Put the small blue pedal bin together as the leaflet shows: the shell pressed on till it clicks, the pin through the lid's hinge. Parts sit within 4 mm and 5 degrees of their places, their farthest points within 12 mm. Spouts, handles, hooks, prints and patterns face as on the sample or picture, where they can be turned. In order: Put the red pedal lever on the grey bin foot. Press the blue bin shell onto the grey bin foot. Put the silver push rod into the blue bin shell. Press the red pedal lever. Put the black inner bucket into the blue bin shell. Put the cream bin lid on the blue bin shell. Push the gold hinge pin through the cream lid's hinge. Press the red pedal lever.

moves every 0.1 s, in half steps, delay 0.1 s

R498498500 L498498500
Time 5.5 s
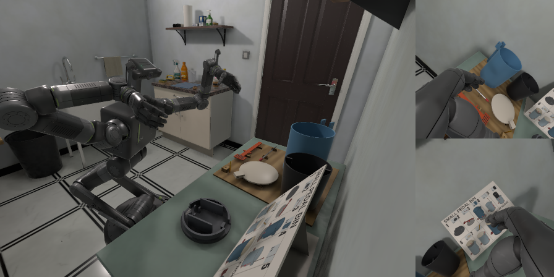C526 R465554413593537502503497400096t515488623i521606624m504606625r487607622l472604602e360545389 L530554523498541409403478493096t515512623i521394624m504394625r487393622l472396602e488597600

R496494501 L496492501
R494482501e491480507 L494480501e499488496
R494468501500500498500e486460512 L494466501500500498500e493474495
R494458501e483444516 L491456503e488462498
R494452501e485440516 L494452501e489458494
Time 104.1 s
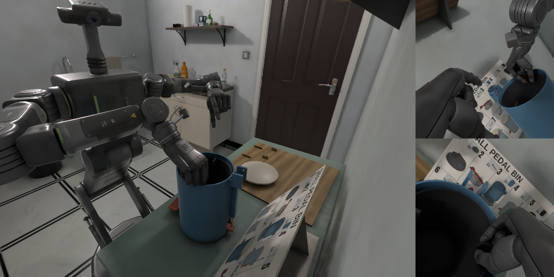C526 R492589360507600497584492446005t515533624i515561626m507544574r490540566l479539559e401548331 L508563413508582443491558581072t515512623i515394623m506456575r490460566l479461559e502556536

R496488499 L508518503508512501500t500495502i500505502
R496474499 L519538509516526501500t500488502i500514502
R498452500e498470500 L525546510518532501500t500485501i500518498
R495438495500496498500 L525548510516534499500t500487498
R479436480497484495500 L522546512517534497500t500491493i500509489
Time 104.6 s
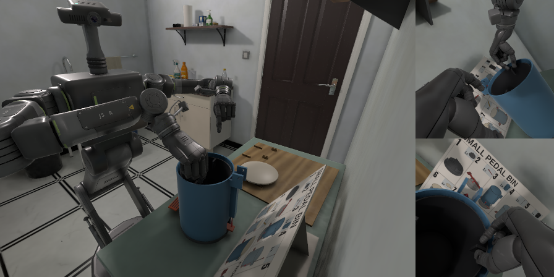C526 R492582360507600497584492446005t515533624i515561626m507544574r490540566l479539559e401544331 L512572415498587452506549587051t515499625i515411624m506456575r490460566l479461559e503558534

R461442465495472491500 L520546511519534497500t500490487i501510485
R447458451496468489500 L517546509519534495500t501490485i500504493
R440472442496466489500 L519548509517534495500t500495491i500503493
R437480437496464489500 L523548510517534493500t500499497i500500499
R439484438498466488500e389516482 L522548512518534491500t499497500i500505498m500500498r500500499l500500499
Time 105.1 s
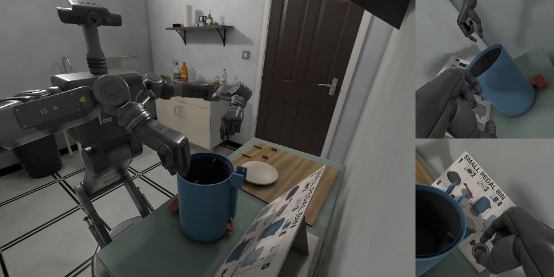C526 R481570348517599496594483472005t515533624i515561626m507544574r490540566l479539559e382543324 L518586419488594469537533587032t516486609i515421610m506456575r490460566l479461559e507564525

R439486440498466488500e396512491 L522548512516532490500t500498497i500501498m500500499r500500501l500500501e517506454
R439486440498466488500 L520548511516532490500t500497500i500503499r500500499l500499500
R437482437498466488500 L520546511516534488500t501493499i501506497m500500497r500500498l500499498
R437488437500466490500 L520552511516534488500t500500499i500499499m500500501r500500501l501500500
R439486436500464488500 L522550512514532486500r500500501l500501501
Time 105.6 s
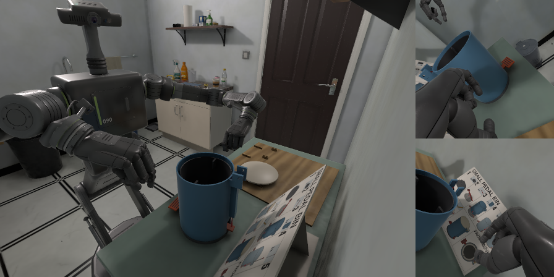C526 R465566331529596501596471503005t515533624i515561626m507544574r490540566l479539559e355547322 L524600423489599487565517574024t516481608i516426607m506456572r490460564l478460558e511567512

R439486438502464488500 L520550513512532486500t500504499l500500501
R439486440502464488500 L520550513512534486500
R441484440502464488500 L520550513513534484500
R444486444502468490500 L520548513511532483500
R451488452504472490500e509502497 L520548515509534483500
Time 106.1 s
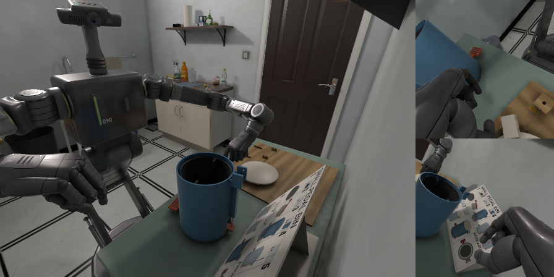C526 R449563314537592514586461532005t515533624i515561626m507544574r490540566l479539559e344552324 L531614426501600501586499551030t516484607i516422607m506456574r490460566l478460559e513569500

R472492473503482494500e506498499 L518548515507532483500
L516542513506528485500
R499498504 L511526510504518490500
R499496504
hold
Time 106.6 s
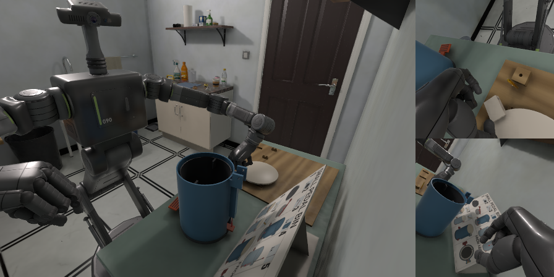C526 R444562309538590520581457540005t515533624i515561626m507544574r490540566l479539559e344552324 L536625429514599504595486529030t516484607i516422607m506456574r490460566l478460559e513571495

L498498502
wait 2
R501498504 L499498504
R503498505
hold
L500500502
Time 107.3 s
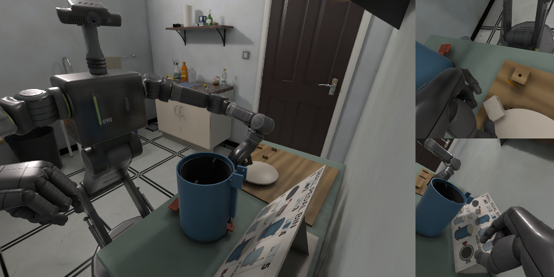C526 R444562309538590519581457540005t515533624i515561626m507544574r490540566l479539559e345552324 L536625429514599504595486529030t516484607i516422607m506456574r490460566l478460559e513571495

hold
L500498502
L500508502
L502526500
L500538500
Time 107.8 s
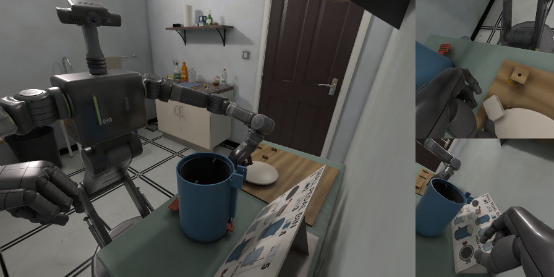C526 R444562309538590519581457540005t515533624i515561626m507544574r490540566l479539559e345552324 L536626429514599504595486529030t516484607i516422607m506456574r490460566l478460559e513571495

L500538500e497508493
L500528502
hold
hold
hold
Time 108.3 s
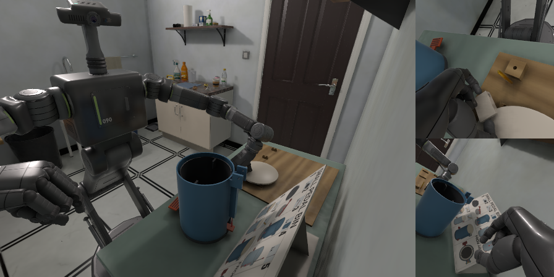C526 R444562309538590519581457540005t515533624i515561626m507544574r490540566l479539559e345552324 L536634429514599504595486529030t516484607i516422607m506456574r490460566l478460559e512574493

Lt501496499i501505500
hold
Lt501495499
Lt500496500i500505500
Lt500501500i500502500
Lt500498499i500504499m500500499r500500499
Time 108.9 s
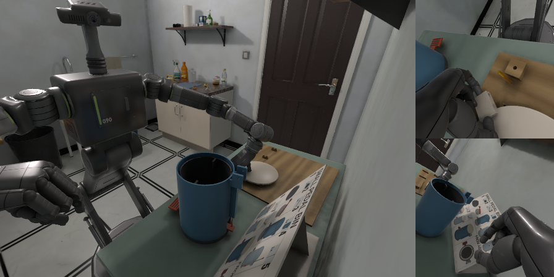C526 R444562309538590519581457540005t515533624i515561626m507544574r490540566l479539559e345552324 L536634429514599504595486529023t516480606i517428608m506456574r490460566l478460559e512574494

Lt500492498i501508497m500500497r500500497l501500498
Lt501487497i502511496
Lm500500497r500500497l501500497
Lt501487497i502513495m500500497r500500497
Lm500500497l500500498
Lm500500497r500500497l500500498
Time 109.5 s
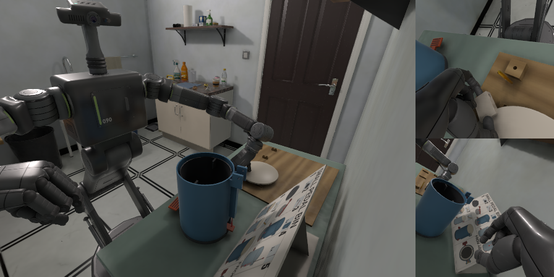C526 R444562309538590519581457540005t515533624i515561626m507544574r490540566l479539559e345552324 L536634429514599504595485529022t517479606i517428607m506456570r490460562l479460556e512574494

Lm500500497l500500498
L498492502
L498480502m500500497r500499497l500499498
L500462502500494500500
L500446502500488500500m500500497l500499498
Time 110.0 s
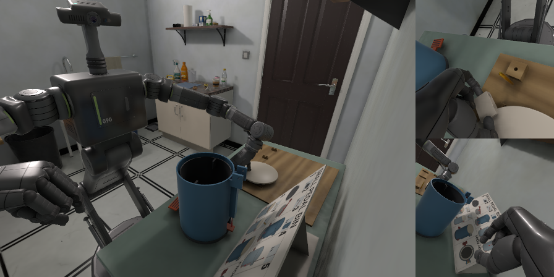C526 R444562309538590519581457540005t515533624i515561626m507544574r490540566l479539559e345552324 L536632429514599504595486529022t517479607i517428607m506456566r490460559l479460554e513573494

L500436502500480500500
L500436500500470500500t500486495m500499498r499499499l500499499
L500440500500464500500
L500442500500462500500
L498442498500462500500r500498499
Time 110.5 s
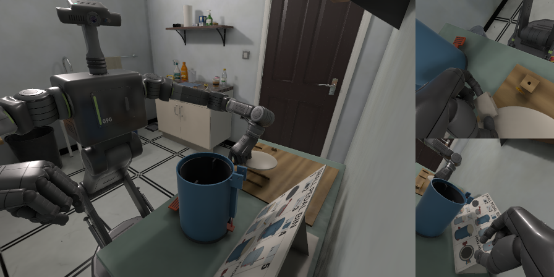C526 R444562309538590519581457540005t515533624i515561626m507544574r490540566l479539559e345552324 L536616429512599508586486549022t517480607i517428607m506455563r490458556l478458551e513568499

L497442493500462498500e503476521
L498444489500462498500e504474515
L496446485500464500500
L495446479500462500500
L494448475500462500500
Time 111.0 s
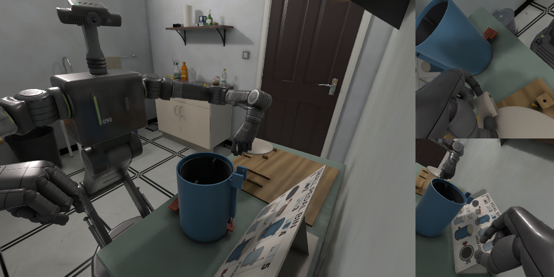C526 R444562309538590519581457540005t515533624i515561626m507544574r490540566l479539559e345552324 L535601427509599512563485576023t517480607i517428607m506455563r490457556l478458551e514562504

L493452470500464500500
L491456466500462498500
L490458462502462498500
L489460458502462500500
L489466456500464500500
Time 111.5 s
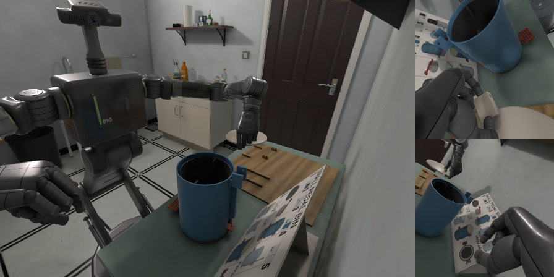C526 R444562309538590519581457540005t515533624i515561626m507544574r490540566l479539559e345552324 L534589418505599515531484594023t517480607i517428607m506455563r490457556l478458551e515558501

L489468456500462500500
L489470454500462500500
L490472452500462498500e504474464
L489474454500462498500e502476462
L487474453500462500500e501480458
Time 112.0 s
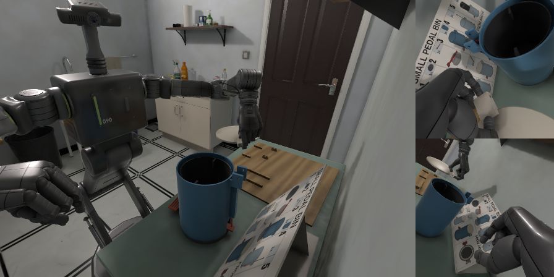C526 R444562309538590519581457540005t515533624i515561626m507544574r490540566l479539559e345552324 L531581404499599516496484599023t517480607i517428607m506455563r490457556l478458551e516553492

L488476451500462500500
L490476452500462500500
L490474452500462500500
L488476451500462500500
L488476451500462500500
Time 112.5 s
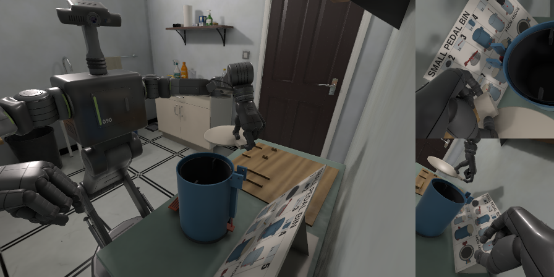C526 R444562309538590519581457540005t515533624i515561626m507544574r490540566l479539559e345552324 L528574390494599515462484591023t517480607i517428607m506455563r490457556l478458551e516548479

L490474452500462500500
L489474454502462500500
L489476454502462500500
L488478451500462500500
L488480451500464500500
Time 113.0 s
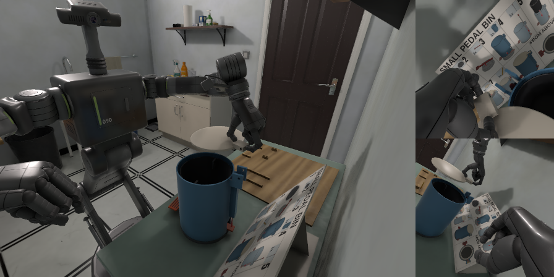C526 R444562309538590519581457540005t515533624i515561626m507544574r490540566l479539559e345552324 L524568376488598513432483571023t517480607i517428607m506455563r490457556l478458551e512541463

L489490454500464500500
L490506460500462500500
L492524472500470500500e478498462
L496538487500484500500
L500534500500494500500
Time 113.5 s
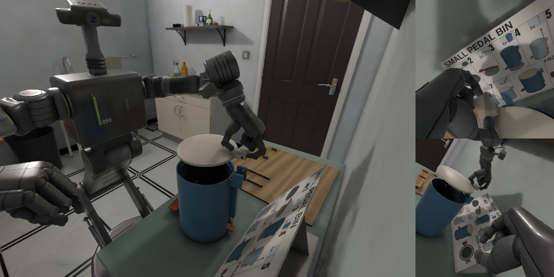C526 R444562309538590519581457540005t515533624i515561626m507544574r490540566l479539559e345552324 L521569364484598508412482545023t517480607i517428607m506455563r490457556l478458551e504538448

L499516504
hold
hold
hold
L500498502
